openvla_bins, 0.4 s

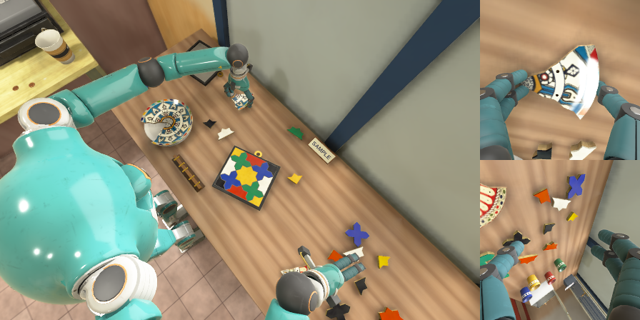R 259 296 567, 67 23 71, 61 -71 -35, 96, tips 0 -59 145, 12 58 146, -12 51 146. L -2 -263 938, 3 33 94, 79 57 -22, 88, tips 0 54 146, 12 -51 146, -12 -51 146. Base. Camera 1636, -3 -33 -94

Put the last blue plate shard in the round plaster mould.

128 128 128 128 128 128 194 128 128 128 128 128 128 128 128 128 126 125 122 109 151 120 147 128 126 128 128 128 128 128 129 128 128 128 128
